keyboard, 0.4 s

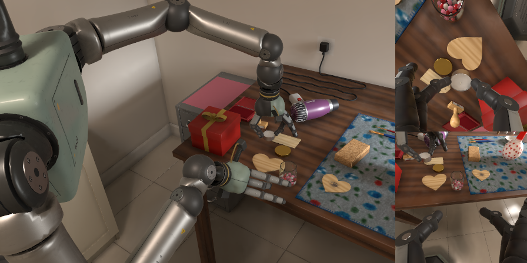R 73 736 770, 58 64 50, 72 -11 -68, 65, tips 0 -42 145, 23 102 129, 0 40 147, -23 102 129. L 149 771 1020, -1 100 5, -100 0 -8, 33, tips 0 26 145, 23 -80 144, 0 -24 146, -23 -82 143. Camera 879, -7 59 81, 99 11 0

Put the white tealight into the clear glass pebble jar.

R> x1 L> d19 f3 s62 e13 x15 index 0 3 1 ring 0 1 1
